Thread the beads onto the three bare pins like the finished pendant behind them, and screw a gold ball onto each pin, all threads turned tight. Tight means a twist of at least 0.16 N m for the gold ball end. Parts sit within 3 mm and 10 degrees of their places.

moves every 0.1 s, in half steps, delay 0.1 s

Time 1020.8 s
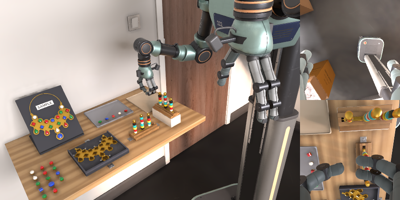C529 R487638517500600500561500421017t500482630i512517631m488516630e558600549 L542557355500600500471500596126t500575645i512426647m488426647e617509334

hold
hold
hold
hold
hold
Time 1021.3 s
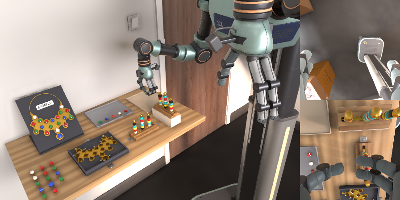C529 R487638517500600500561500421017t500482630i512517631m488516630e557600549 L542557356500600500471500596126t500575645i512426647m488426647e617509334

hold
hold
hold
hold
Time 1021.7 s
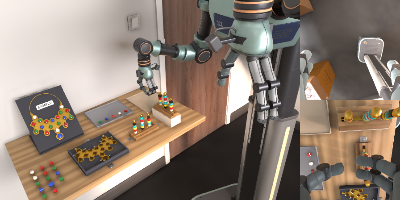C529 R487638517500600500561500421017t500482630i512517631m488516630e557600549 L542557355500600500471500596126t500575645i512426647m488426647e617509334

hold
hold
hold
hold
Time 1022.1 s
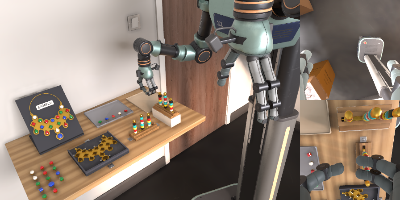C529 R487638517500600500561500421017t500482630i512517631m488516630e557600549 L542557356500600500471500596126t500575645i512426647m488426647e617509334

done
